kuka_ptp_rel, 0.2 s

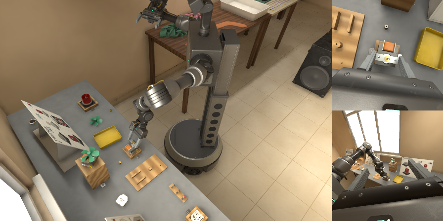R joints 89 36 -36 138 -53 -8 -61, 395 -20 570, 27 96 -7, 96 -25 14, 110. L joints -64 128 22 121 -47 -38 12, 460 503 81, 37 35 -86, 69 -73 0, 61. Torso joints 747. Base. Camera 260 1286 1216, 1 -68 -73, -100 -2 1

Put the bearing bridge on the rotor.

L: PTP_REL {A1 -0.29, A2 0.19, A3 0.07, A4 -0.04, A5 0.08, A6 -0.13, A7 0.19}
L: GRIP(50.9)
